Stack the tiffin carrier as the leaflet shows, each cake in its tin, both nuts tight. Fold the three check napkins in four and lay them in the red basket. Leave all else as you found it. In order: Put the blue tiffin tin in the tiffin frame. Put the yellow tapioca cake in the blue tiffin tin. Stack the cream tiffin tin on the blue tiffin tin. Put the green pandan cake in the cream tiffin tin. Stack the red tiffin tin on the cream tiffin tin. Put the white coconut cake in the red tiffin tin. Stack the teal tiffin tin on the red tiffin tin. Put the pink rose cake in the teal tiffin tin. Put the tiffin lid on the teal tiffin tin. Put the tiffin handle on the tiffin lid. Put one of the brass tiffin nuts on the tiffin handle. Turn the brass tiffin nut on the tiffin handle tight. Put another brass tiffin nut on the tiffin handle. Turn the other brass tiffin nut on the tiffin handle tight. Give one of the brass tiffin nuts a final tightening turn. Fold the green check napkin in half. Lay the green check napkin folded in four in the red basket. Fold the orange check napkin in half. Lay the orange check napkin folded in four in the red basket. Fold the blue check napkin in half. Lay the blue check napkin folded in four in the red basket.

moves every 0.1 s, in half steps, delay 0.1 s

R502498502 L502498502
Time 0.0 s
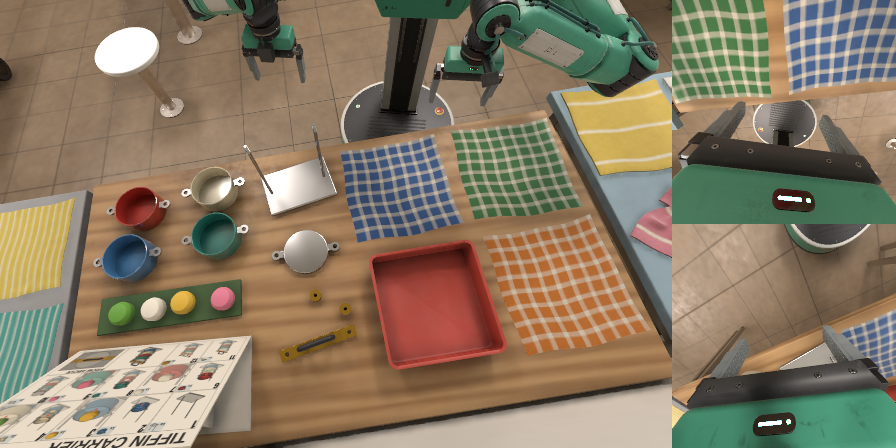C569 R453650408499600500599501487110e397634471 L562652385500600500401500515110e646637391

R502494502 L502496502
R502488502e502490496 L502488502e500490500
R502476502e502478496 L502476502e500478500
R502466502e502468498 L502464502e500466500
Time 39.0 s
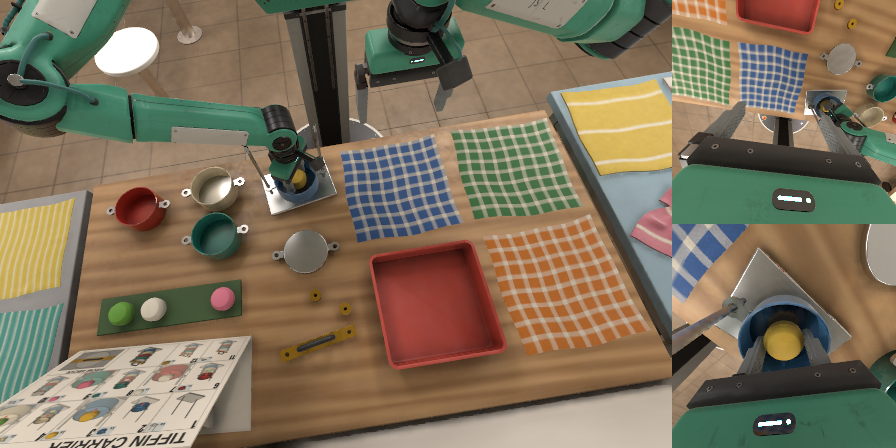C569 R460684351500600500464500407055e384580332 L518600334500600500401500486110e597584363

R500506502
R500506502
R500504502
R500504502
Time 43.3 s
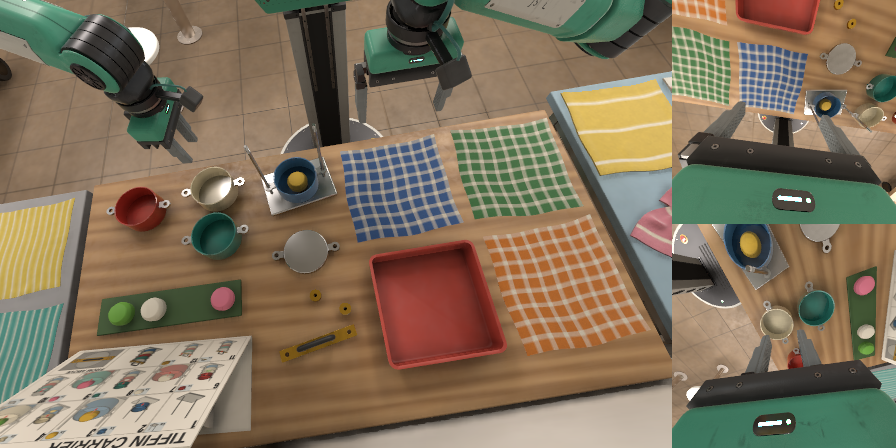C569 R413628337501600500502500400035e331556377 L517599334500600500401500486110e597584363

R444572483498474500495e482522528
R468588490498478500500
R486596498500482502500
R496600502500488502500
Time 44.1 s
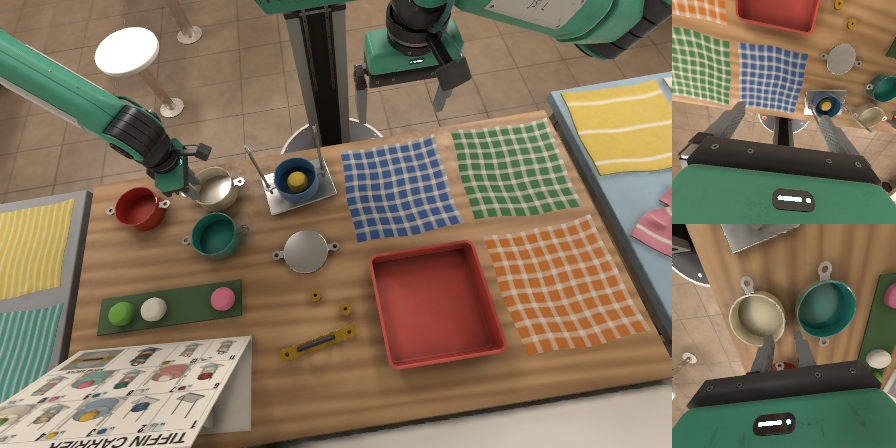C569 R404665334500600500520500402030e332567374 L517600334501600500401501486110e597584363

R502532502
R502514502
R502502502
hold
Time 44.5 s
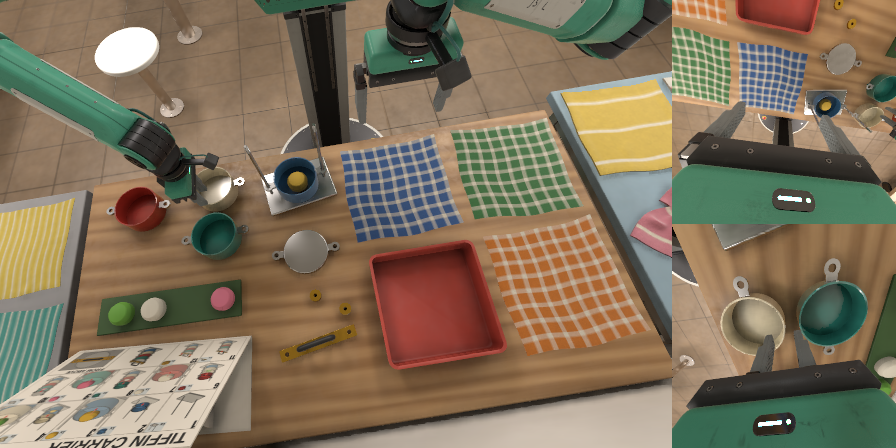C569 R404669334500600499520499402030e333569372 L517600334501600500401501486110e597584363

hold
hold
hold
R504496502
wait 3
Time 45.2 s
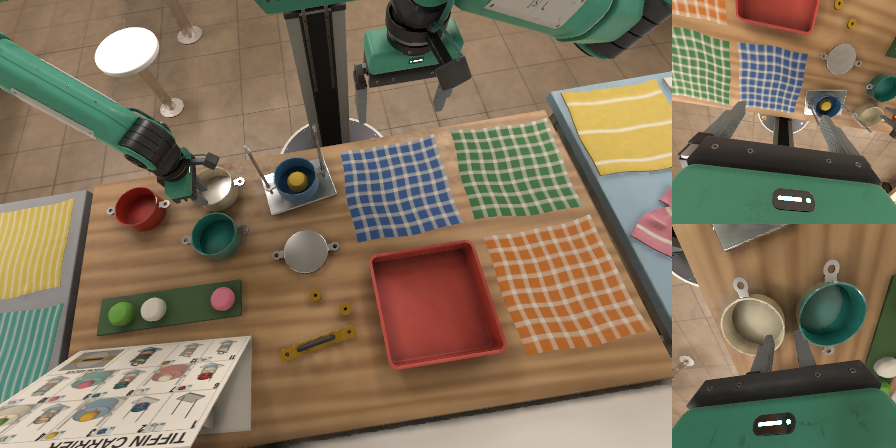C569 R405669334500600499520499402030e333569372 L517600334501600500401501486110e597584363

R502504502500500500495
R504512502500500500484
R506524504
R506532504502500502500
R506540504
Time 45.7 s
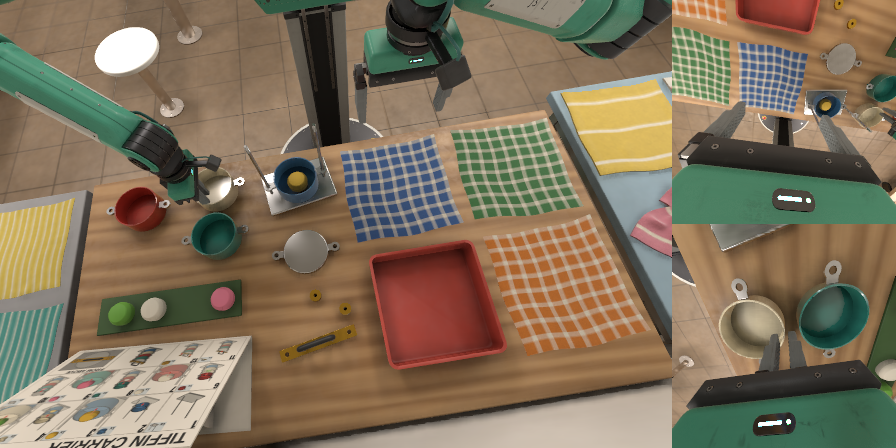C569 R405673334500600500520500402014e334571370 L517600334501600500401501486110e597584363

R504540502
R502538504
R502532504e508522492
R502522504e506522496
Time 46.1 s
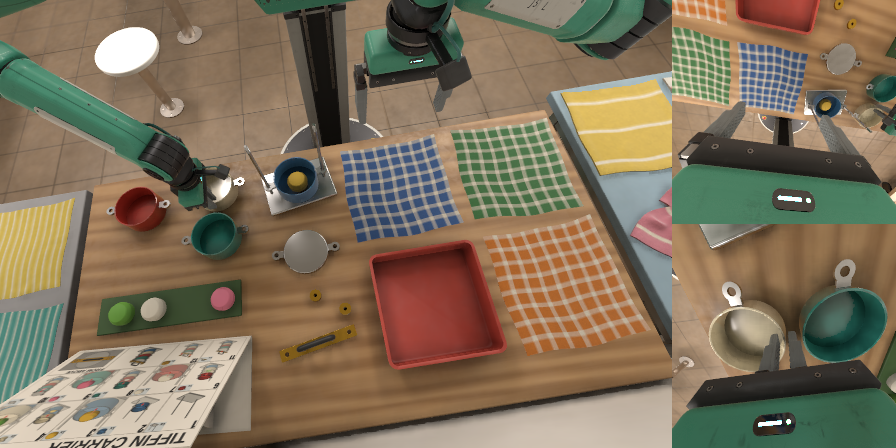C569 R406681334500600501520501402014e337575367 L517600334501600500401501486110e597584363

R502512502
R502504502
R502500502
hold
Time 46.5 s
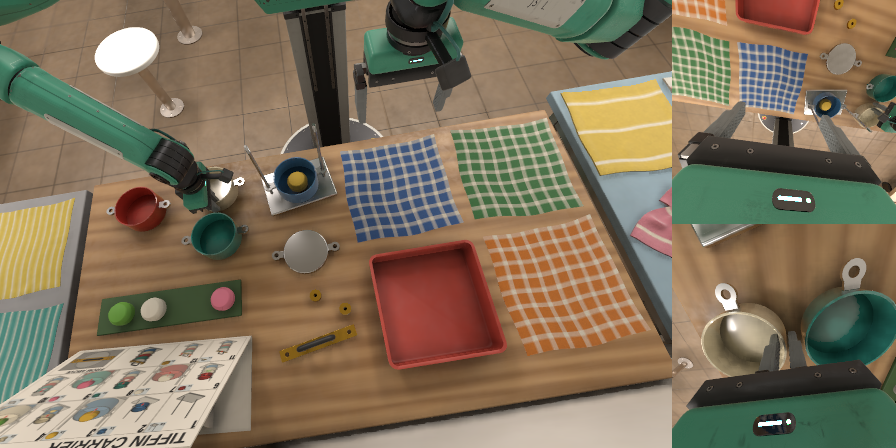C569 R406684334500600501520501402014e337577367 L517600334501600500401501486110e597584363

hold
R500498502500500500486
hold
hold
hold
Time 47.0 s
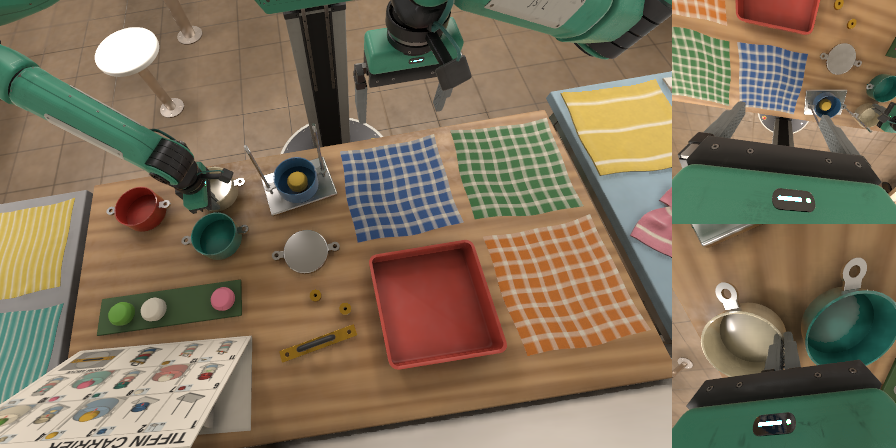C569 R406684334500600500520500402003e337577367 L517600334501600500401501486110e597584363

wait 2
R502484502
R502466502
R502440502
R502418502
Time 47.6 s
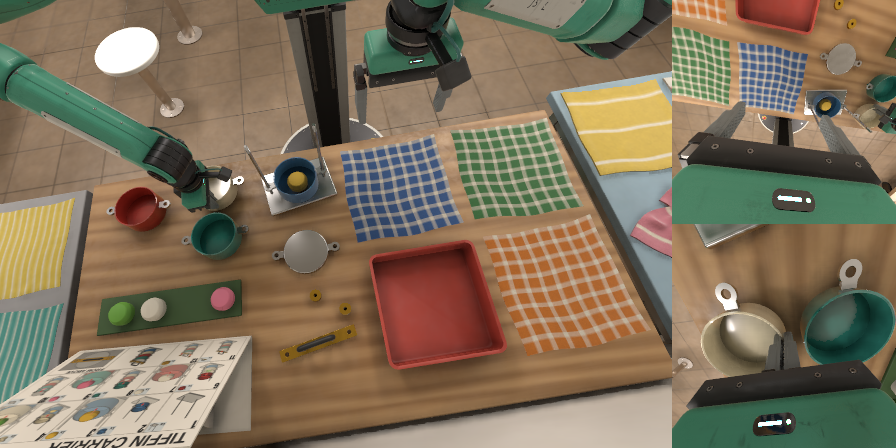C569 R406680334500600500520500402003e335574369 L517600334501600500401501486110e597584363

R502402502
R502398502500500500500
R502400502e484466522
R502400502
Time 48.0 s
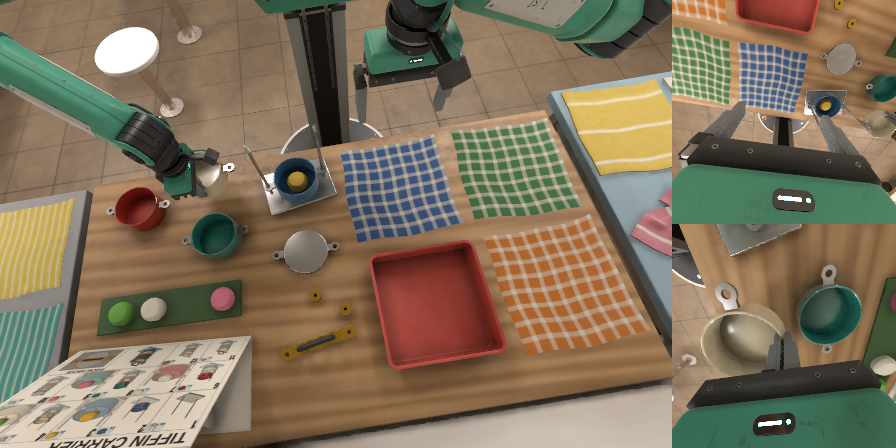C569 R406660335500600500520500402003e330568376 L517600334500600500401501486110e597584363

R502398500
R502398502
R504400502500498500500
R508400502500496500500
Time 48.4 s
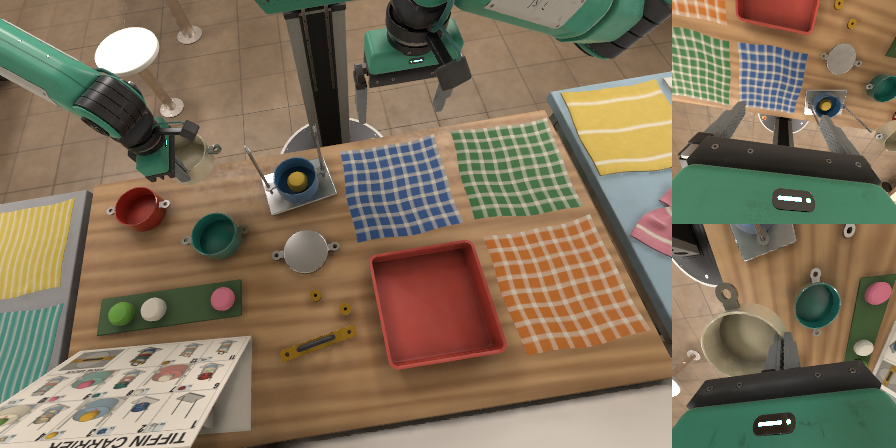C569 R406640335500600500520500402003e328563381 L517600334501600500401501486110e597584363

R526406504500494500500
R548418505500494502500e521464462
R572442507502494502500
R590466507502494500500
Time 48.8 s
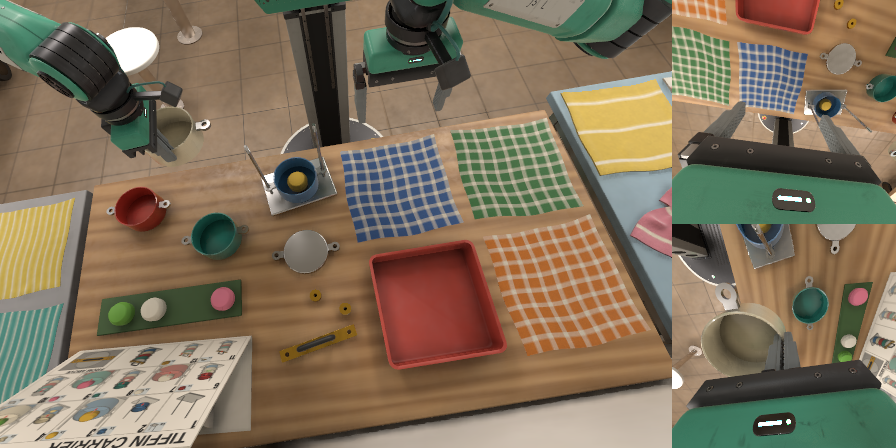C569 R414621335500600500525500403003e332557375 L517600334501600500401501486110e597584363

R600486509500492500500
R602494511500492500500
R602498511500492500500e579476413
R602498511500494498500
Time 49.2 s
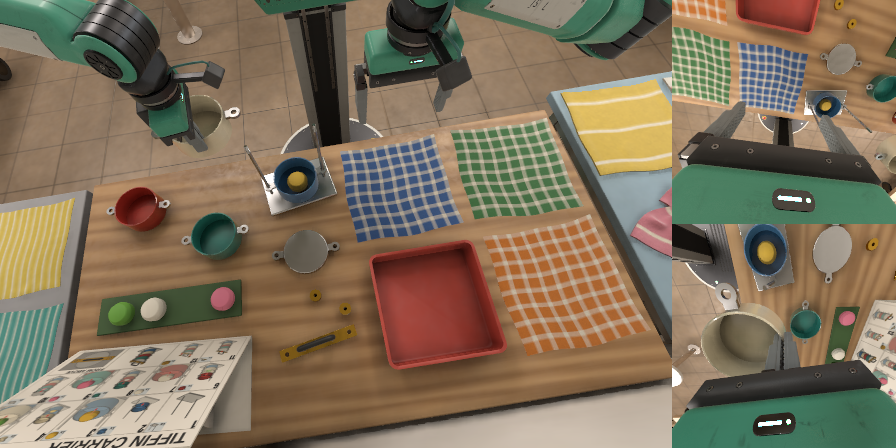C569 R432619336499600500529500404003e346552357 L517600334501600500401501486110e597584363

R602498511
R600498511500496498500
R600504511e595492435
R592514511e593496443
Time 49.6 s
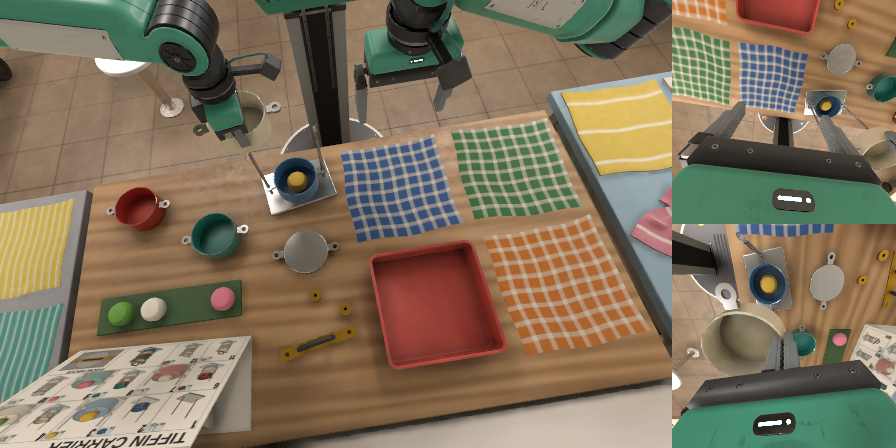C569 R453619338500600500532500405003e364550342 L518600334501600500401501486110e597584363

R566534509500500500500
R534552506
R510550504
R500532502
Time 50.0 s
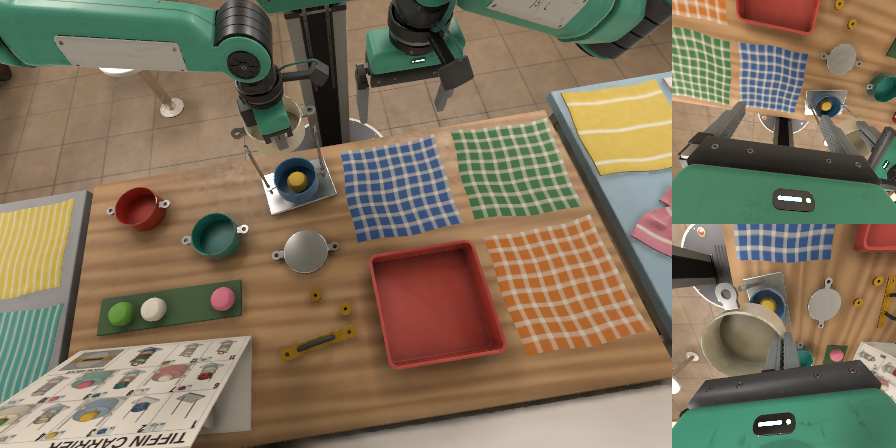C569 R465628339500600500533500405003e375554336 L518600334500600500401500486110e597584363

R498512502
hold
hold
R500498504
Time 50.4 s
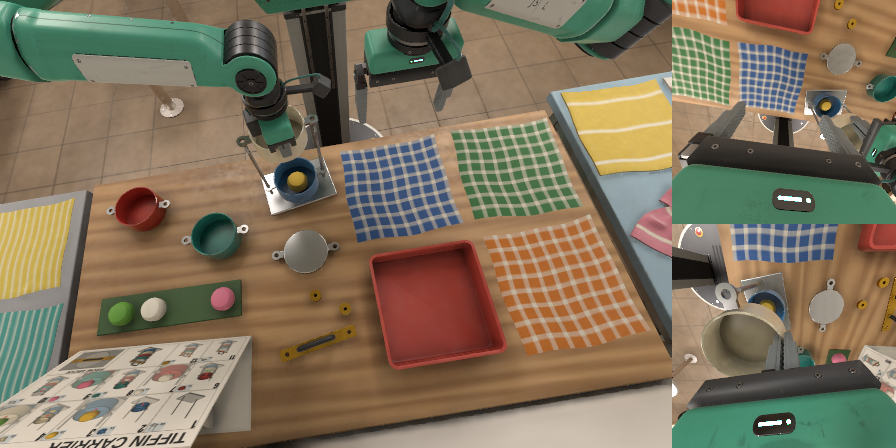C569 R465631339500600500533500405003e375555336 L518600334500600500401500486110e597584363

R500502502
R500506502
R502508502
R502508502500498500500
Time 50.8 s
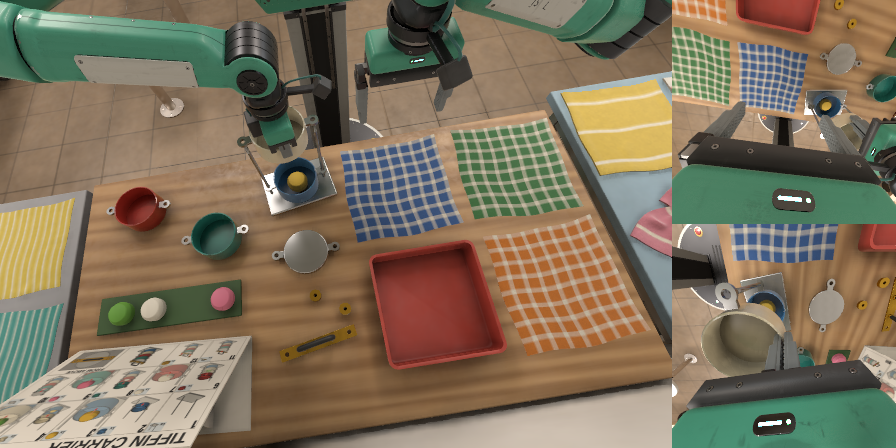C569 R465632339500600500533500405003e375556335 L518600334500600500401500486110e597584363

R502508502
R500508502
R500510502
R500510502
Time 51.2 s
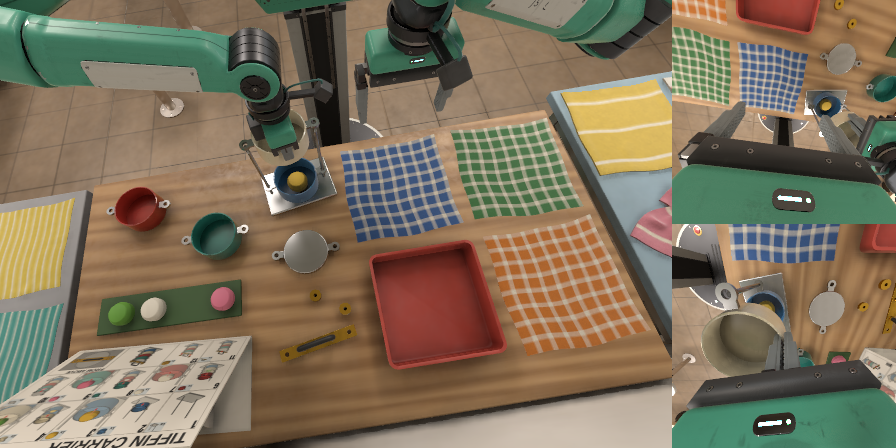C569 R465634339500600500533500406003e376557335 L518600334500600500401500486110e597584363

R500510502
R500508502
R498508504
R498510504
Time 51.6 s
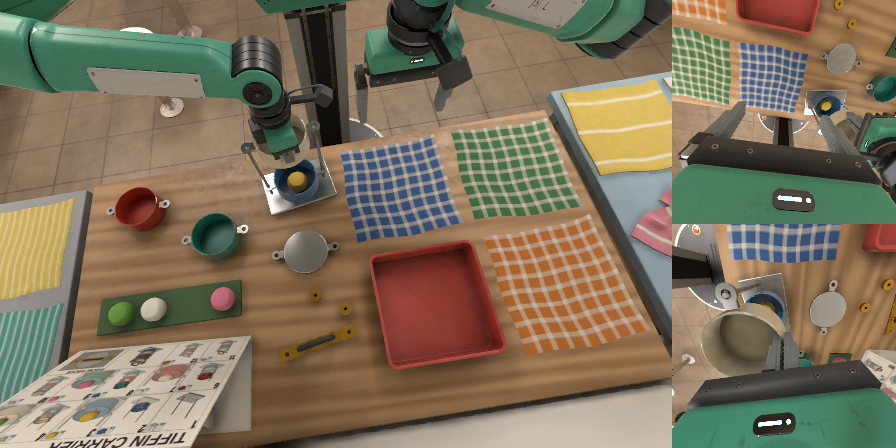C569 R465637339500600500533500406003e376558335 L518600334500600500401500486110e597584363

R500510502
R500508502
R500504502
hold
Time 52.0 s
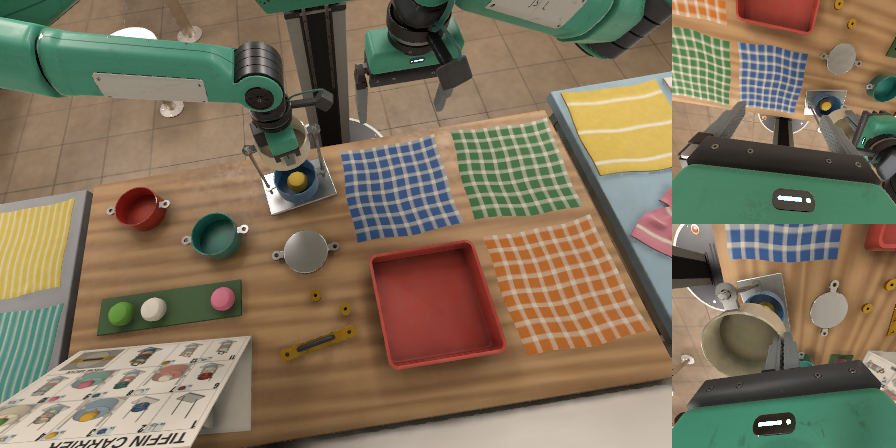C569 R465639339500600500533500406003e376560335 L518600334500600500401500486110e597584363

hold
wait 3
R498498504
hold
hold
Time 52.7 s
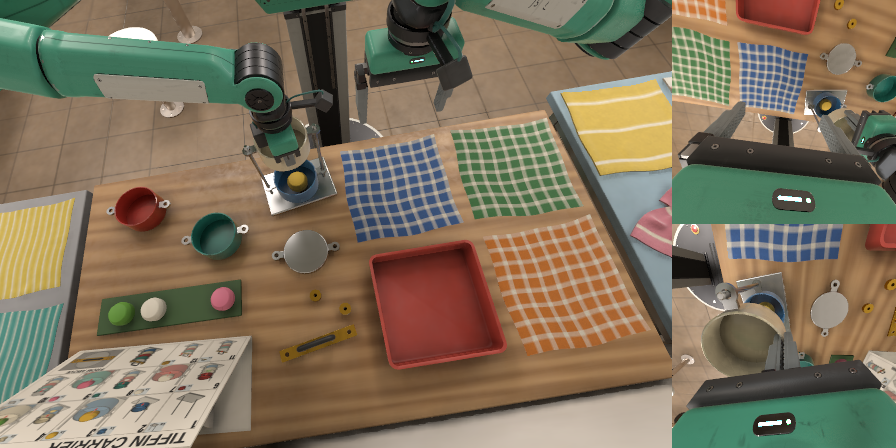C569 R465639339500600500533500406003e376560335 L518600334500600500401500486110e597584363

R500498502
hold
R500500502
R500504502
R500510502
R500522504e510506496
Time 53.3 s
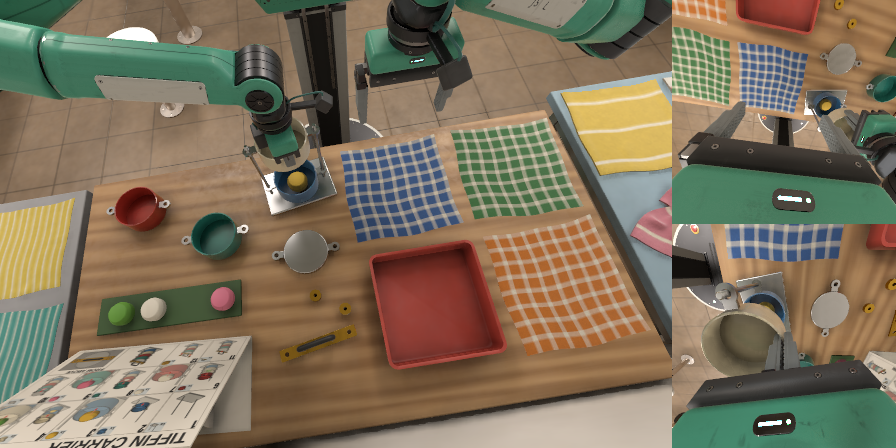C569 R465640339500600500533500406003e376561335 L518600334500600500401500486110e597584363

R500534504e508516496
R500542502e508524496
R498546504
R500544502
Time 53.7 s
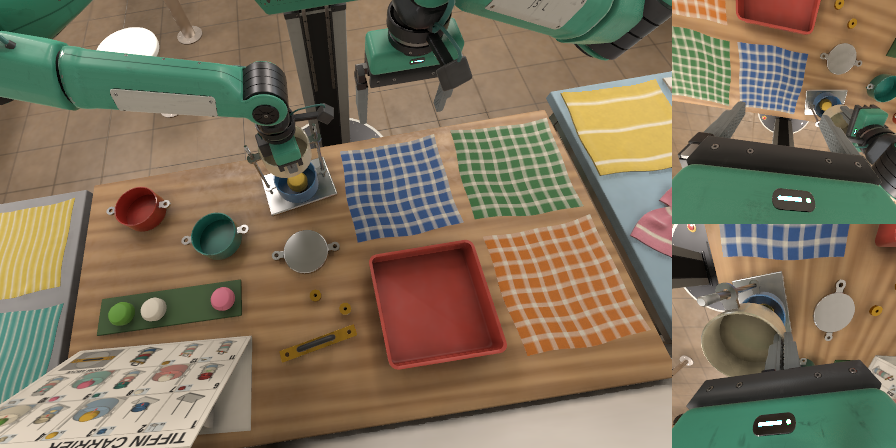C569 R465650339500600500533500406003e377565334 L518600334500600500401500486110e597584363

R500546504
R500548504
R500546502
R498542502
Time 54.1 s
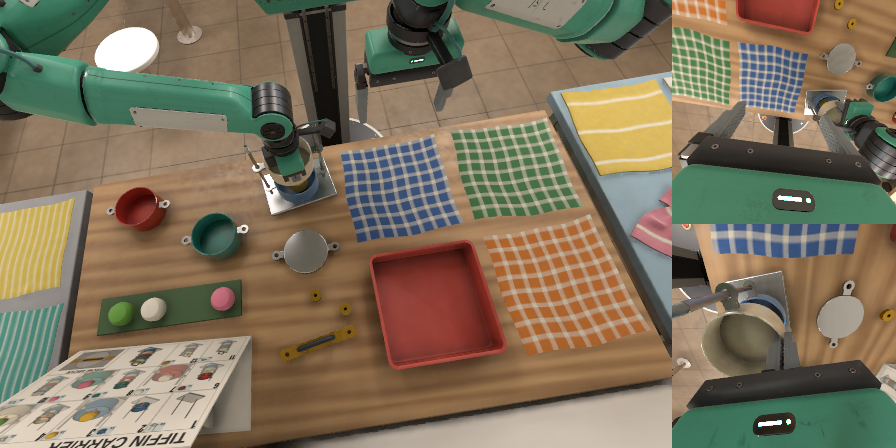C569 R465659339500600500533500406003e379571333 L518600334500600500401500486110e597584363

R498538502
R500528502
R500516504
R500506502
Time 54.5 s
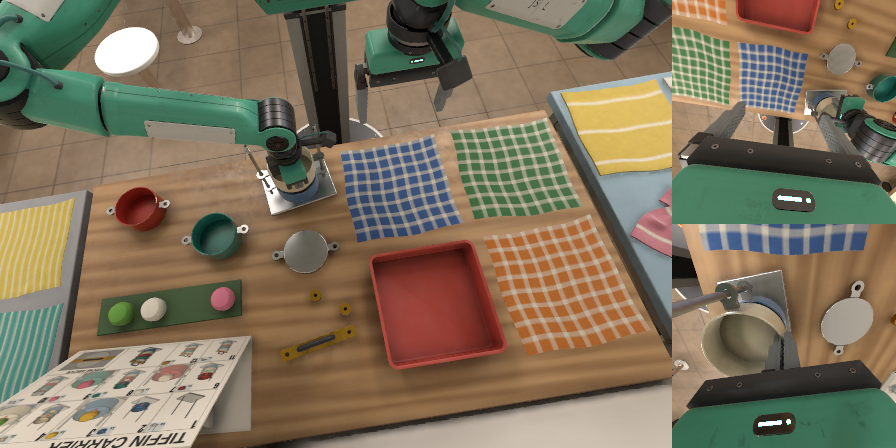C569 R465666339500600500533499406003e380575333 L518600334500600500401500486110e597584363

hold
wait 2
R500498504
R500502504
R500506502
